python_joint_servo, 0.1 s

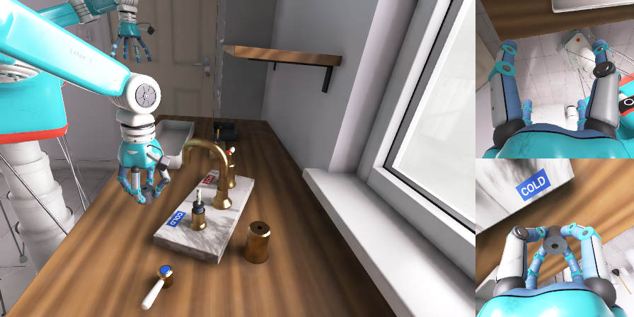R joints 81 132 -110 132 90 -60 -127, 195 -536 75, 0 -1 -100, -76 65 0, 29, tips 0 -21 122, 21 0 123, 0 22 123, -21 0 122. L joints 108 42 -70 95 -68 98 -11, 412 74 299, 0 0 -100, 0 -100 0, 126, tips 0 73 123, 73 0 123, 0 -73 123, -73 0 123. Torso joints 403. Base. Camera 46 -966 379, 63 64 -44, 74 -67 9
right.servo_j([1.413, 2.304, -1.920, 2.300, 1.579, -1.047, -2.220])
right.gripper.move(0.029)
right.move_thumb(0.000, -0.021, 0.122)
right.move_index(0.021, 0.000, 0.123)
right.move_middle(0.000, 0.022, 0.123)
right.move_ring(-0.021, 0.000, 0.122)
left.servo_j([1.889, 0.736, -1.220, 1.663, -1.181, 1.706, -0.198])
left.gripper.move(0.126)
left.move_thumb(0.000, 0.073, 0.123)
left.move_index(0.073, 0.000, 0.123)
left.move_middle(0.000, -0.073, 0.123)
left.move_ring(-0.073, 0.000, 0.123)
torso.move(0.403)
base.move(0.000, 0.000, 0.000)

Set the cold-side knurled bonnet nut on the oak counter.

right.servo_j([1.388, 2.246, -2.040, 2.331, 1.446, -0.919, -2.066])
right.gripper.move(0.014)
right.move_thumb(0.000, -0.005, 0.114)
right.move_index(-0.002, 0.000, 0.111)
right.move_middle(0.000, -0.001, 0.111)
right.move_ring(0.001, 0.000, 0.111)
